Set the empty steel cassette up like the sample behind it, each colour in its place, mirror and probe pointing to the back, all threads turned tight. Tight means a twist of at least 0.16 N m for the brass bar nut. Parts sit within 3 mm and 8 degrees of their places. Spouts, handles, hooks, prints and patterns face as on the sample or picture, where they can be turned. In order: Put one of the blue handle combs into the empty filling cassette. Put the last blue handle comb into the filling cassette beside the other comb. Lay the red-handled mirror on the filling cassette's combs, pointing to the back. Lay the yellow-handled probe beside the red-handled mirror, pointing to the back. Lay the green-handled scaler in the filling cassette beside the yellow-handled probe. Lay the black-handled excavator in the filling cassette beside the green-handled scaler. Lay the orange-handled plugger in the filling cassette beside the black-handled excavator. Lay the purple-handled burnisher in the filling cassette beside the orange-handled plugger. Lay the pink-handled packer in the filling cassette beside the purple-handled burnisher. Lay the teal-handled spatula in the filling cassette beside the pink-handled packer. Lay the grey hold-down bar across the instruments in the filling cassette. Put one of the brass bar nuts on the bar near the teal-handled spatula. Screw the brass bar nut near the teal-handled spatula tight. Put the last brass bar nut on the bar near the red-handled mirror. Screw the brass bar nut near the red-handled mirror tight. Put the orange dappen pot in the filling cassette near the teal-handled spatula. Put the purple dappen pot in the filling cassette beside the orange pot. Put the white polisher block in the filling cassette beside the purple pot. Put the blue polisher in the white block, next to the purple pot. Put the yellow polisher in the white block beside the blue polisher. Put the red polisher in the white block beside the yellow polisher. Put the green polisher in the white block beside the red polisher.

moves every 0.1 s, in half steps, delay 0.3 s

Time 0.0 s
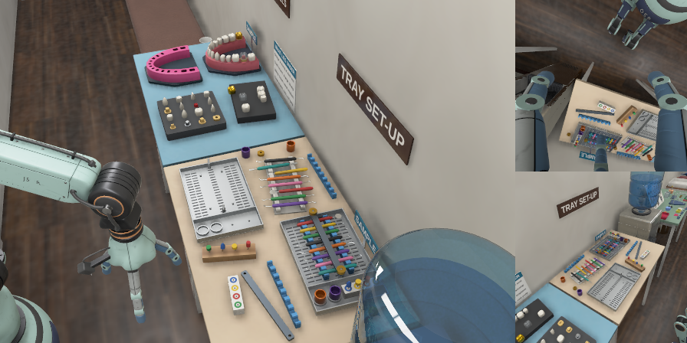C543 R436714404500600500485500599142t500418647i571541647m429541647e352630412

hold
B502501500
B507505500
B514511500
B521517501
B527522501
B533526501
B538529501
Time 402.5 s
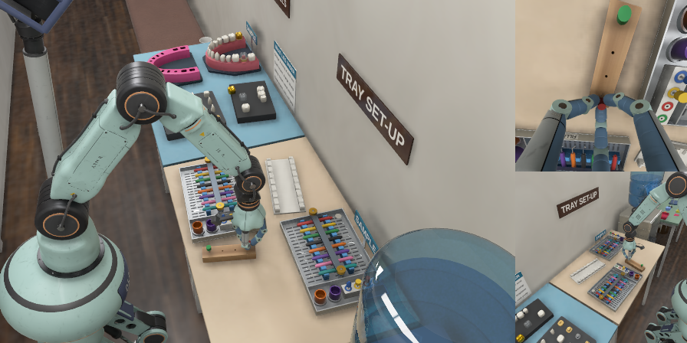C543 R486781485496600496519504598008t500489646i511506646m490506646e436650476

R499470502i493496496
R500466508502500501500m508495495
R495462532502504499500t500506497i492495496
R487464559502508499500t500507497m509495495
R483472582502510499500
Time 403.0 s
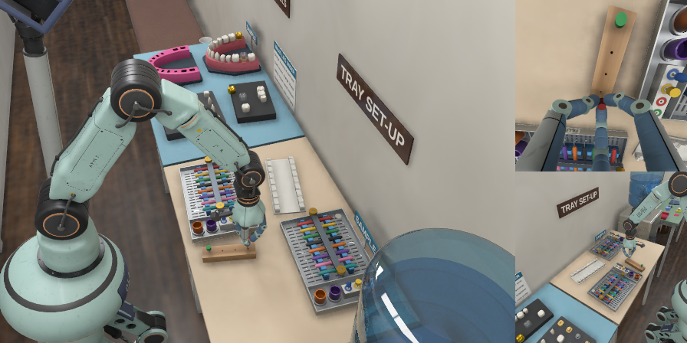C543 R486775485496600497519504598007t500489646i511506646m490506646e432647476

R481486595503510497500t500507496
R481504588503510497500t500508496i491495495m509494495
R484520572504508499500m510494494
R492526543
R497524518502502499500
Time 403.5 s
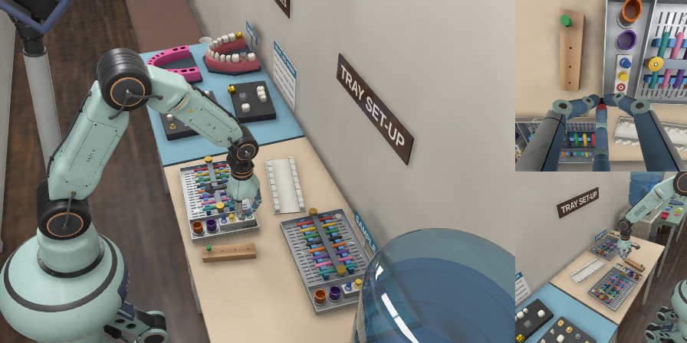C543 R481770506499600499528501596007t500489646i511506646m490506646e427645482

R499514504
hold
hold
hold
hold
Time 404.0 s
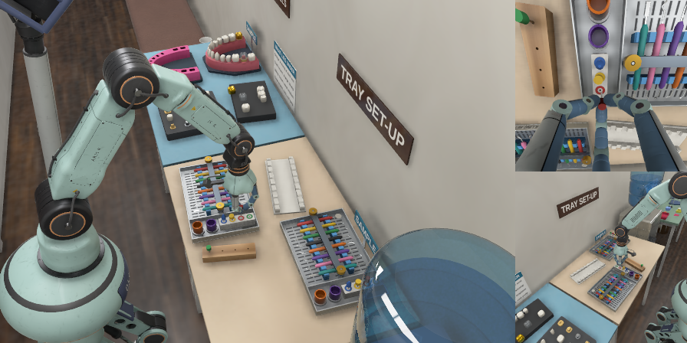C543 R480775512500600500530500595007t500490646i511506646m490506646e429647485

R499504496
R498508493502500501500
R497506495
hold
hold
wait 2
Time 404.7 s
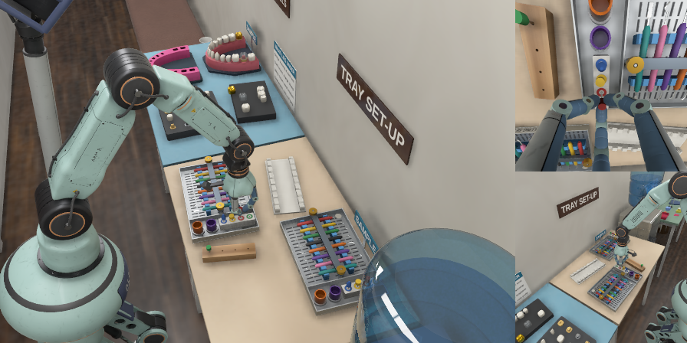C543 R480776511499600501530499595007t500490646i511506646m490506646e429647485

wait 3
R502500501
hold
hold
R500502500
hold
R500502500
hold
R500504500
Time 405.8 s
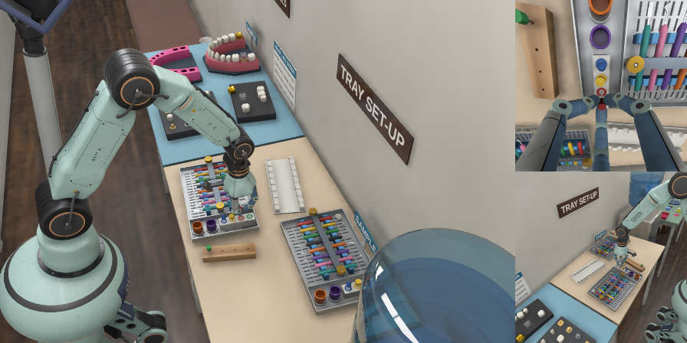C543 R480776512499600501530499595007t500490646i511506646m490506646e429647485

R500506500
R500508500
R500508500
R500510500
R500510500
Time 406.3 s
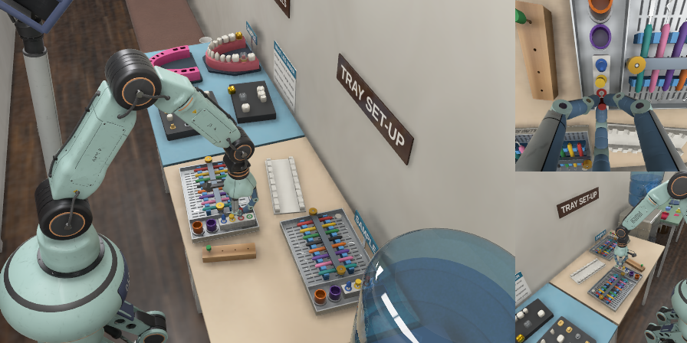C543 R480777512499600501530499595007t500490646i511506646m490506646e430648486

R500510500
R500508500
R500506500
hold
R500500500
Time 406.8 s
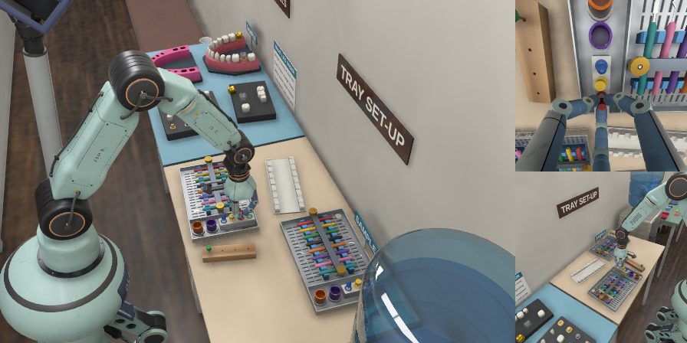C543 R480780512499600501530499595007t500490646i511506646m490506646e432649486

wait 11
Rt500504498i495497498m505497498
Rt500501500i499500500m501500500
Rt500498500i502501500m498501500
Rt500496500i504502500m497502500
Rt500496500m497502500
Rt500496500m497501500
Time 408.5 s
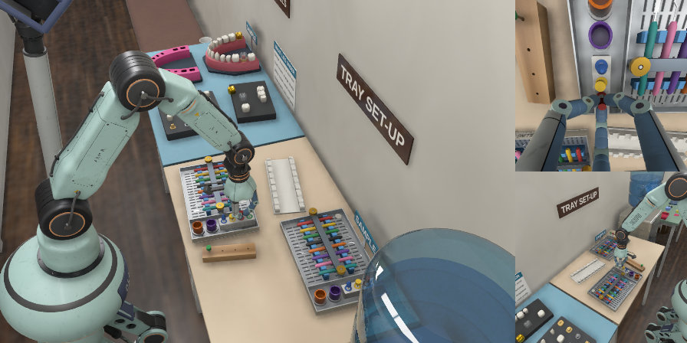C543 R480780512499600501530499595010t500488646i512507646m489507646e432649486

Rt500497500i501500500
Rm498501500
Rt500498500i500501500
hold
Rm499500500
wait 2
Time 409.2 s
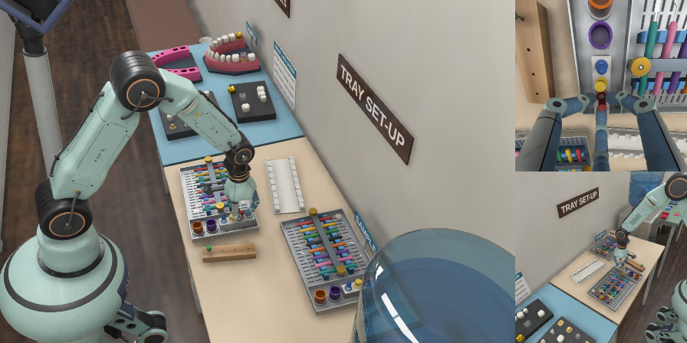C543 R480780512499600501530499595020t500482646i515509646m485509646e432649486

R500484500
R497468495
R484452477500498500500
R467444455501496498500
R452452436502494499500
R443472423502492499500
R440490418501490498500
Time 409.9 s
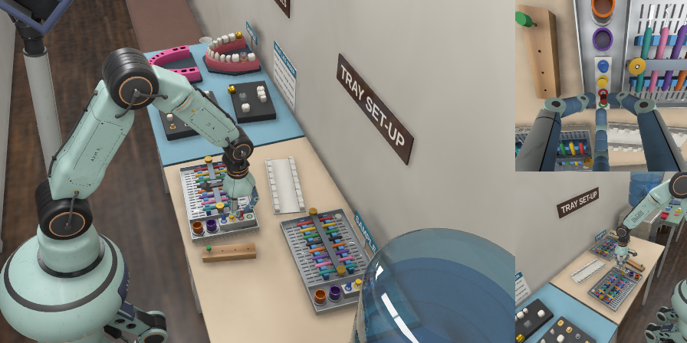C543 R478772508500600502529499596020t500482646i515509646m484509646e424643481

R438504418501490498500
R446520428500492500500
R458530444500494500500
R476530468
R491524487
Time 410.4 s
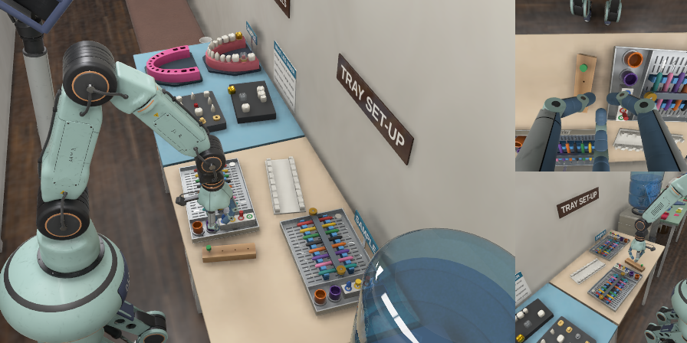C543 R462768488502600504521496598020t500482646i515509646m484509646e410635472

R499514498
hold
hold
hold
hold
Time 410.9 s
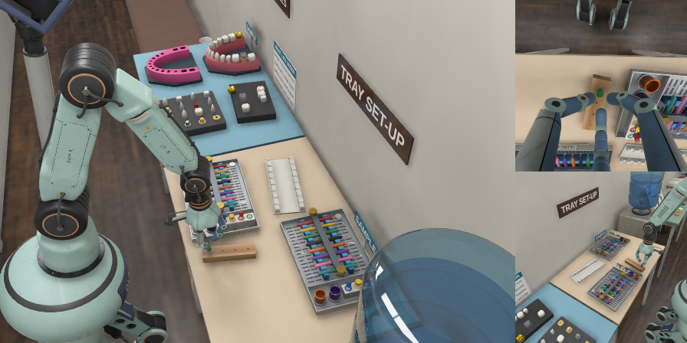C543 R458774482502600504519496598020t500482646i515509646m484509646e413636471

R501510498t500499500i502500500m498501500
R501522498500498500500
R500528500
R500530500499498498500
R500524500
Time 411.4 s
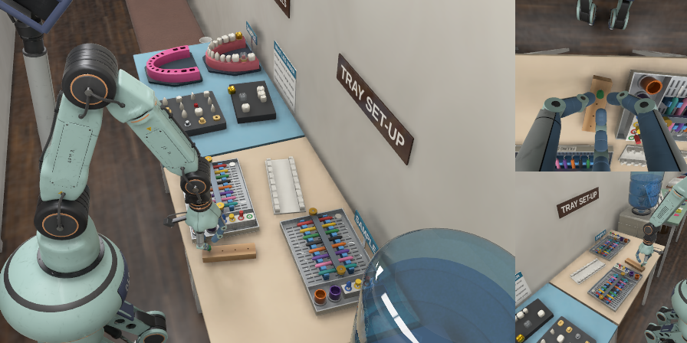C543 R458776481502600504519496598022t500481646i516509646m483510646e415637472

R500516500500500500500
R500508500
hold
hold
hold
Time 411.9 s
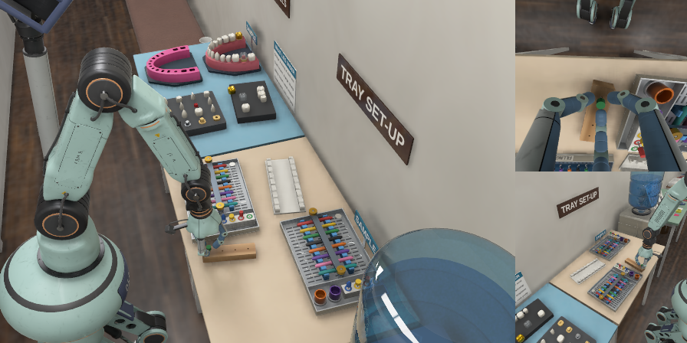C543 R458782481502600504518496598023t500481646i517509646m483510646e420640473

Rt500504500i496498500m504498500
hold
Rt500504500m504498500
Rt500504500i496498500m504498500
Rt500501500i498499499m502499499
Rt500504498i494497497m506496497
Rt500501499i498499499m502499499
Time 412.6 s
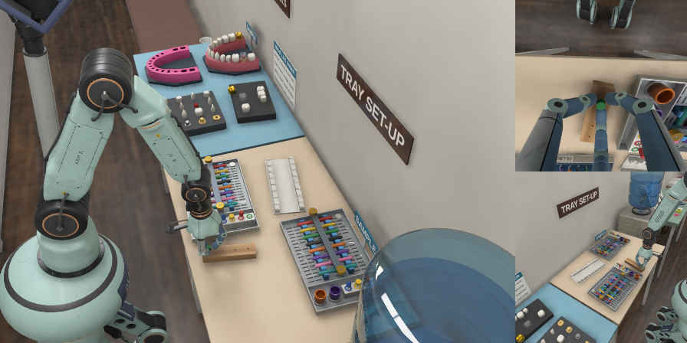C543 R458782481502600504518496598015t500485646i513508646m486508646e420640473

Rt500504499i495497498m506497498
Rt500507497i491495495m510495495
Rt500508496i489494494m511494494
hold
hold
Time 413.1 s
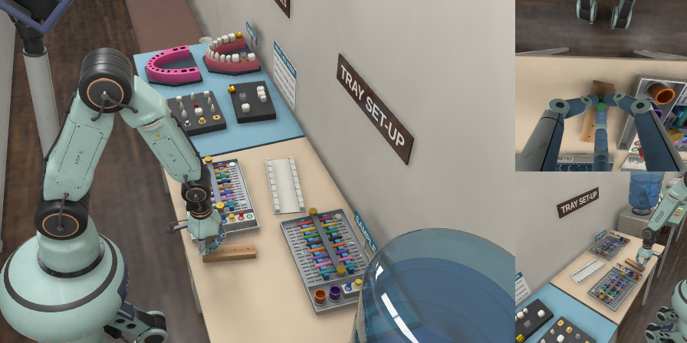C543 R458782481502600504518496598010t500487646i511506646m489507646e420640473

R500490500t500507497
R500478500
R500470500
R503466503
R517460519500502500500
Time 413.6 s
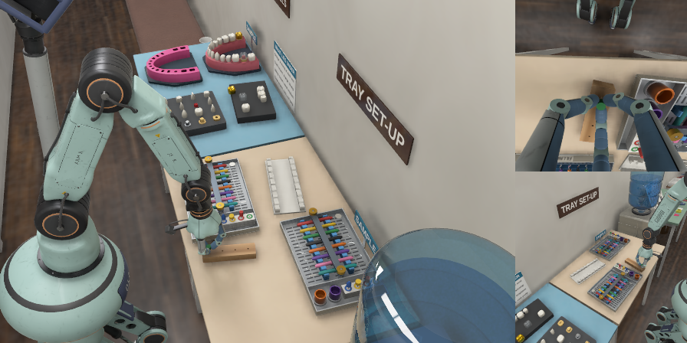C543 R458780481502600504518496598009t500488646i511506645m489506646e418639472

R535454539499504502500
R552454558497506503500
R564460568497508503500
R568468575498510501500
R568478575499508502500
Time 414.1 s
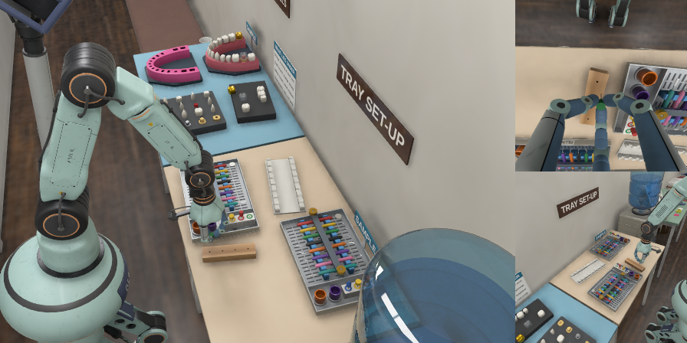C543 R463769487502600503520497598009t500488646i511506645m489506646e413636473

R567498573499508502500
R563516570499508502500
R545540552499506502500
R527554530
R511548513
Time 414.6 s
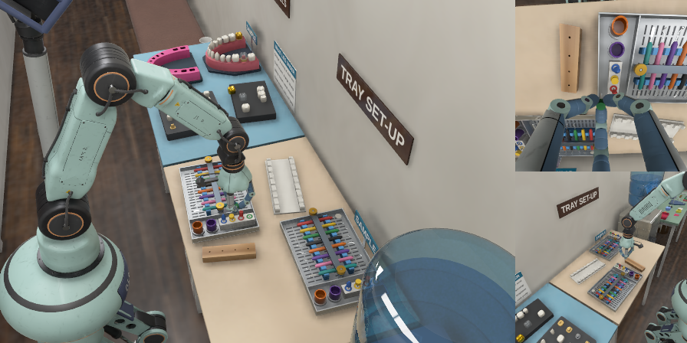C543 R481765507500600500528500596009t500488646i511506645m489506646e425644482

R503530503501500498500
R500516500
hold
hold
hold
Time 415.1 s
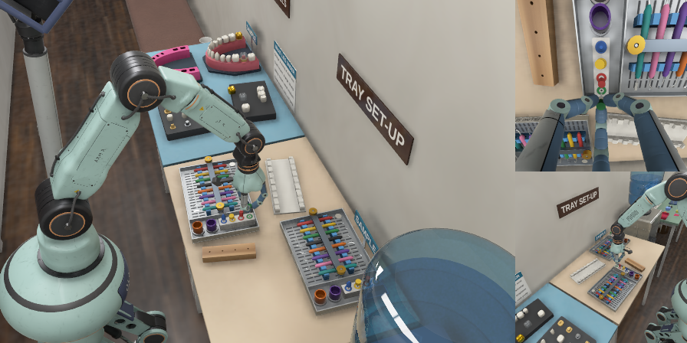C543 R486775513499600500530501595009t500488646i511506645m489506646e433650487

hold
R498502499501500498500
R498506499
R499504502501500498500
hold
R500500500i491495495m510494494
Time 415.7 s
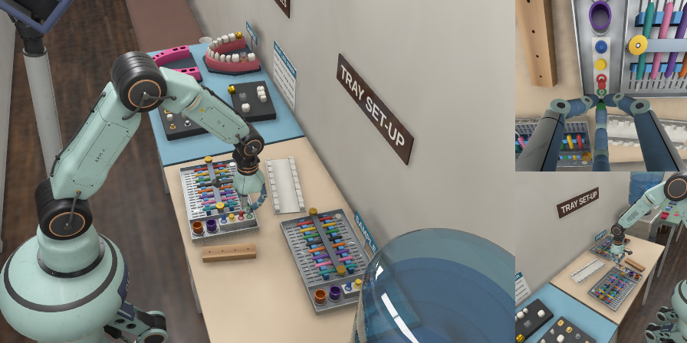C543 R486776513500600500530500595009t500488646i511506645m489506646e432650487

hold
hold
hold
hold
hold
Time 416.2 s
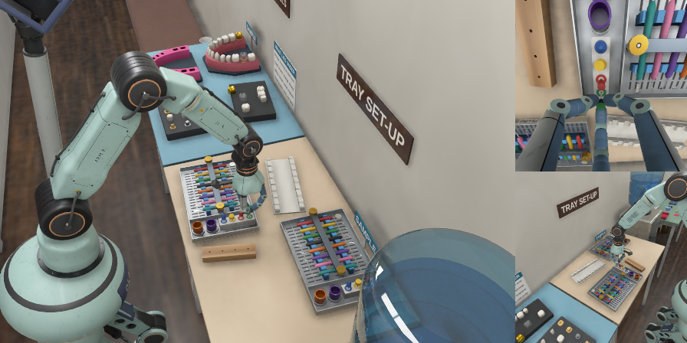C543 R486776513500600500530500595009t500488646i511506645m489506645e432650487

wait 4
R501502498
hold
R500502500
R499504502
R500506500
R500508500
R500510500
R500510500
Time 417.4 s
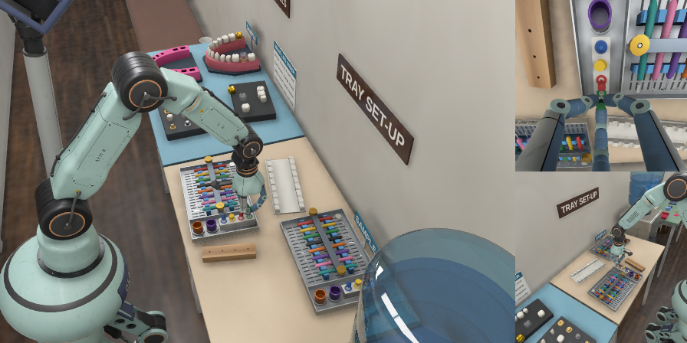C543 R486777513500600500530500595009t500488646i511506645m489506645e433650487

R500510500
R500510500
R500510500
R500506500
R500502500
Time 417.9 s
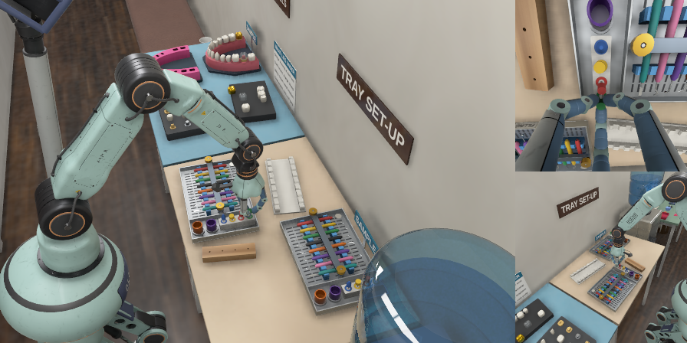C543 R486780513500600500530500595009t500488646i511506645m489506645e434651487

hold
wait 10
Rt500506497i493496497m508496496
Rt500502499i498499499m503498499
Rt500499500i501501500m499500500
Rt500497500i503502500m497501500
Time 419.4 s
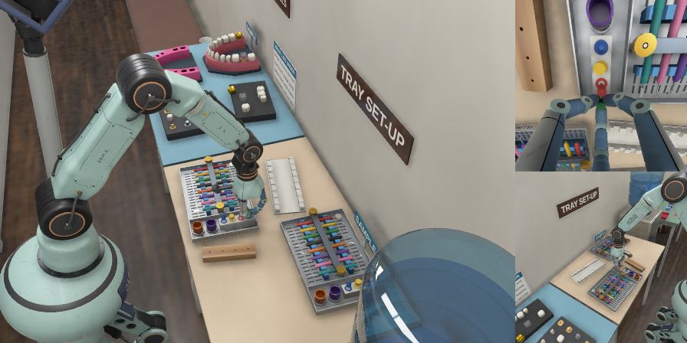C543 R486781513500600500530500595009t500488646i511506645m489506645e435652488

Rt500496500i503502500m497502500
hold
Rt500498500m498501500
Rt500498500i502501500m498501500
Rt500498501i502501501
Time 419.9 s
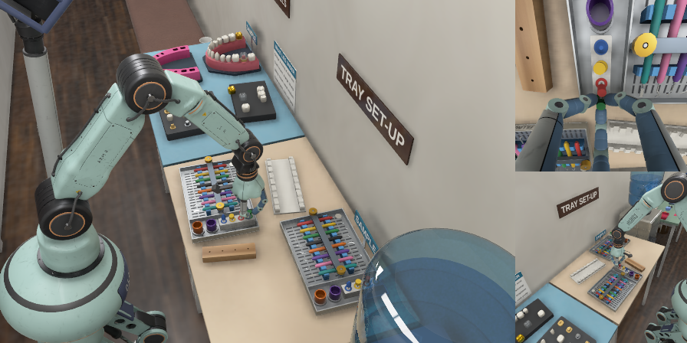C543 R486781513500600500530500595016t500484646i514508646m486508646e435652488

Rm498501501
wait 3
R500482500
R500462500
R493434504500498500500
R487412511500496500500
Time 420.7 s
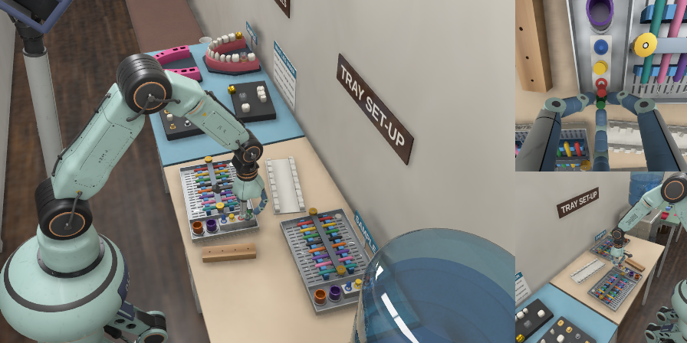C543 R486780513500600500530500595022t500481647i516509647m483510647e434651487

R471406523500492500500
R454414537499488502500
R438432549499484502500
R428450556499482502500
R430478555499482502500
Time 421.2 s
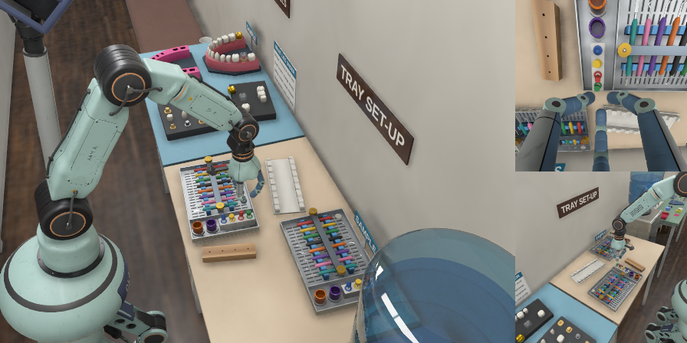C543 R482760517501600500526499597022t500481647i516509647m483510647e420641483

R441502548500484500500
R464516531500490500500
R484520514501496502500
R495516503501498502500
hold
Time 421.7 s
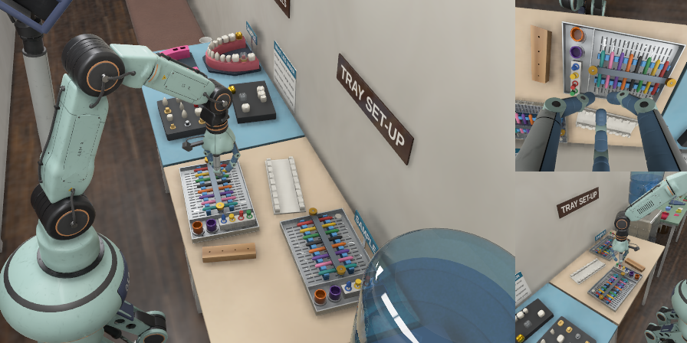C543 R466752529501600500512500599022t500481647i516509647m483510647e411637484

hold
hold
hold
R506510500499502502500
R513524499498506506500
R523544498495510511500
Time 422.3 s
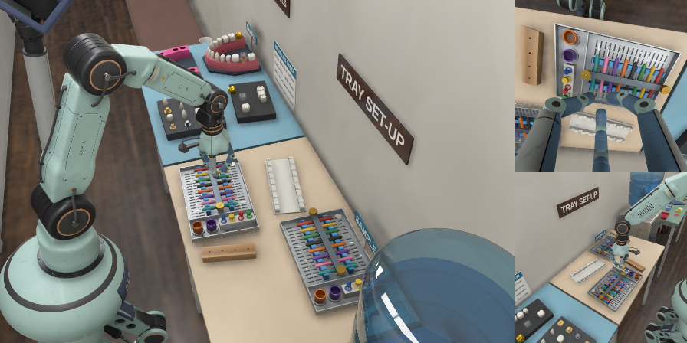C543 R463755531500600500510500600022t500481647i516509647m483510647e412638485

R533562495493514517500
R537572494494516521500
R538574492494516521500
R533566493495514517500
R526554495496512513500
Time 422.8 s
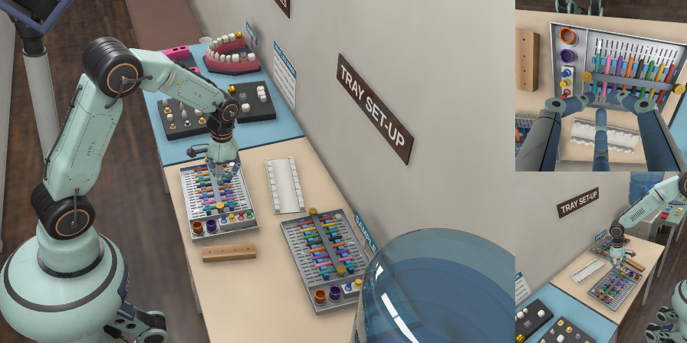C543 R469766530489599496518505598022t500481647i516509647m483510647e426647493

R518534497497508510500
R511520497498506506500
R504510499
hold
hold
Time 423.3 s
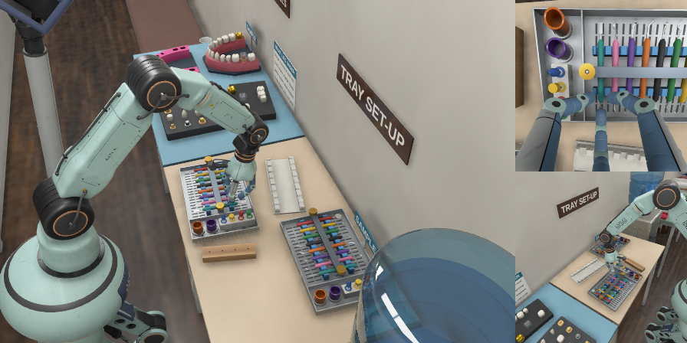C543 R475780529475597494527513595022t500481647i516509647m483510647e439659497

hold
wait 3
Rt500497499i503502499m503498500
hold
Rt500497499
Rt500495500i503502500m503498500
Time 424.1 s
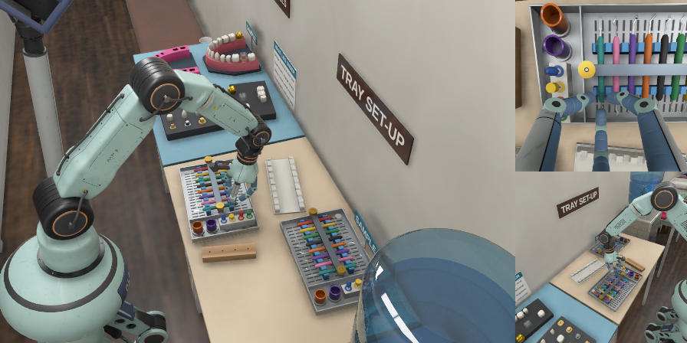C543 R476781529474597494528513595022t500480647i517510646m484509647e439660497

Rt500494500i504502500
Rt500494501
Rt500494501i504502501
Rt500493501i505503501
Rt500494500
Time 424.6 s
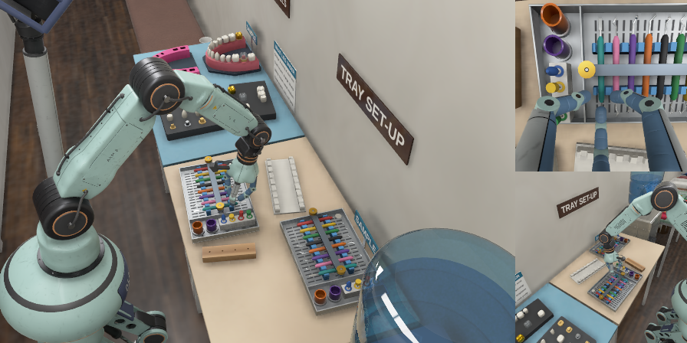C543 R476781529474597494528513595028t500473646i522512646m488507647e439660497

Rt500494500i504502500
Rt500494500i504502500
Rt500494500i504503500
Ri504503500
R500506500i504503500
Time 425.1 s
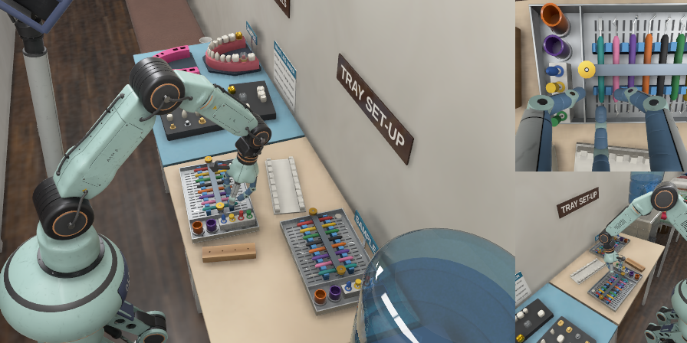C543 R476781529474597494528513595039t500463647i527516646m488507647e439660497

R502512501t500499500i505502500
R500514500i505502500
R496512499
R490508497
R488504497i501501500
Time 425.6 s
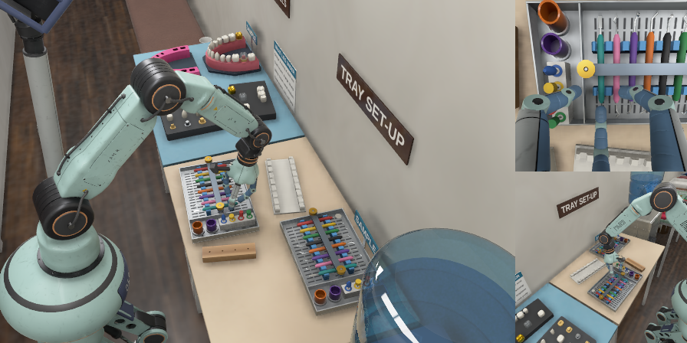C543 R476783529474597494528513595046t500459647i534519647m488507647e440661498

R492500498
Rm500501500
R502494501
R504488501m499501500
R502484501
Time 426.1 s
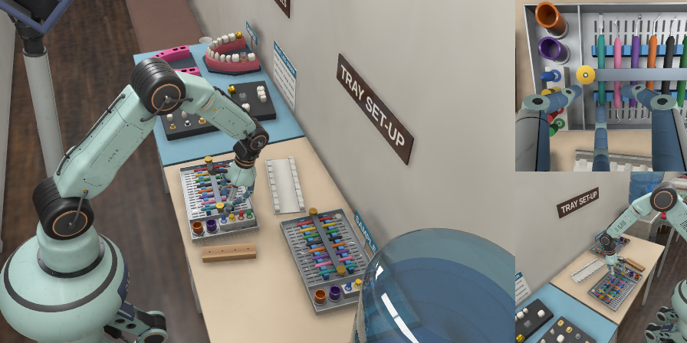C543 R474783528475597494528513595048t500459647i536520646m489506647e439660498

R500484500
R500490500
R500498500501500502500m500499500
hold
R500500500500500500500
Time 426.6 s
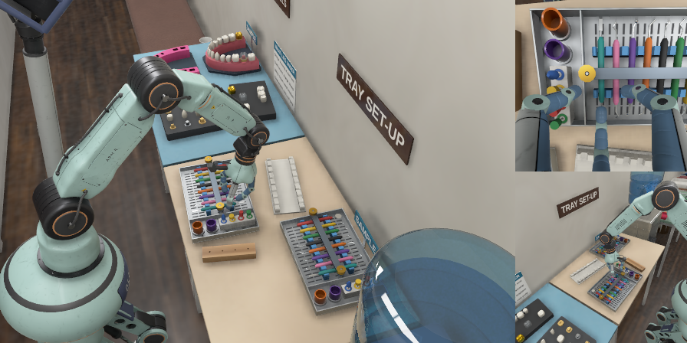C543 R474780528475597494528513595048t500459647i536521646m488507647e438659497

hold
hold
R502492507
R502484515
R501490527
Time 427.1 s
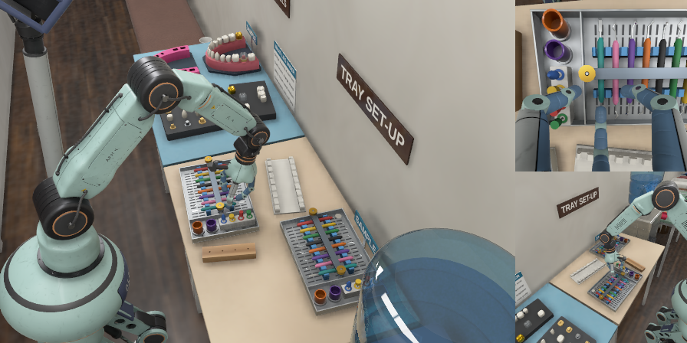C543 R474780528474596495528513595048t500459647i536521646m488507647e438659497

R498500535
R499510527498500499500
R501514513
hold
hold
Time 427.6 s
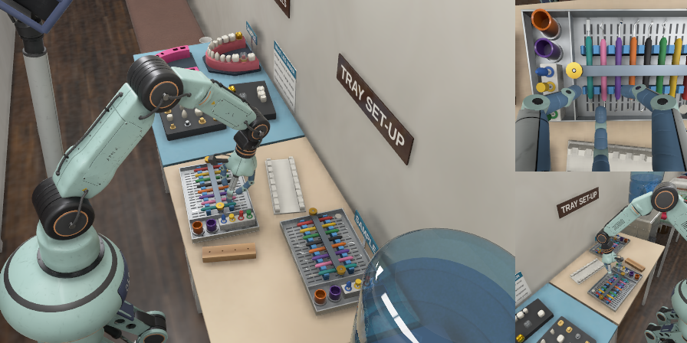C543 R474779535474596494528513595048t500459647i536521646m488507647e438660500

R498500499
hold
hold
hold
hold
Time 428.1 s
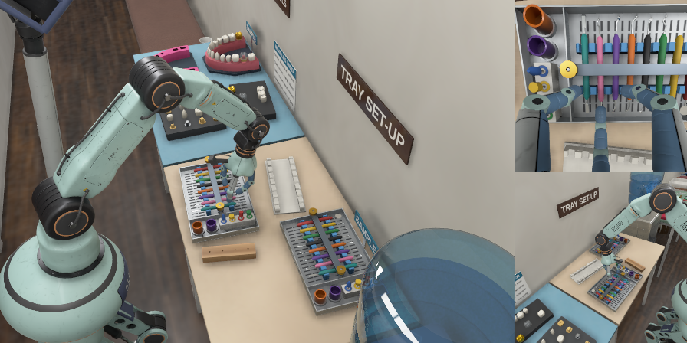C543 R474780535474596494528513595048t500459647i536521646m488507647e438661501

R500508500
R500514500502500501500
R498516499
R497516497
R492510498
R488504497
Rm500501501
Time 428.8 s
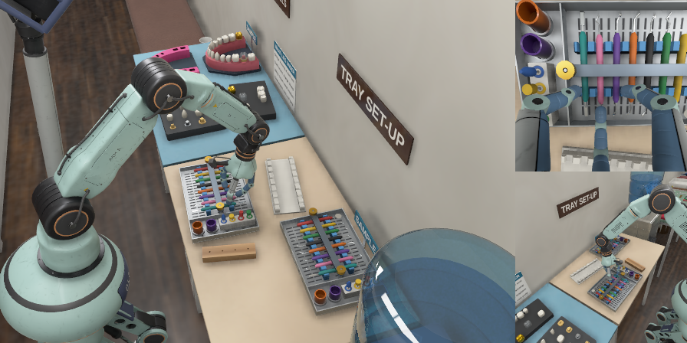C543 R474783535474596495528513595048t500459647i536521646m488507647e440662501

R496500499m500502501
R499494502
R501488502m500502501
R504484501
R502484499m500499500
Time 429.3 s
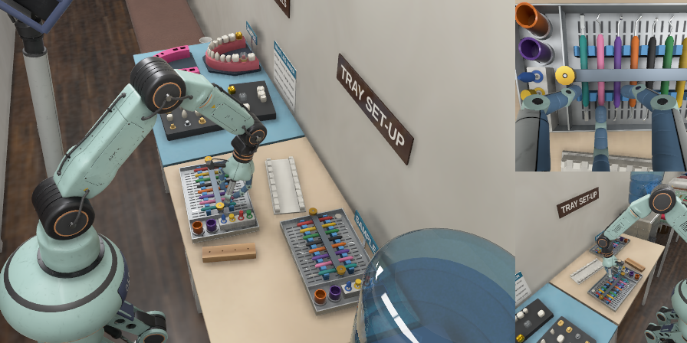C543 R472783534474596495528513595048t500459647i536521646m488507647e439661501

hold
Rm500499499
hold
hold
R502486501
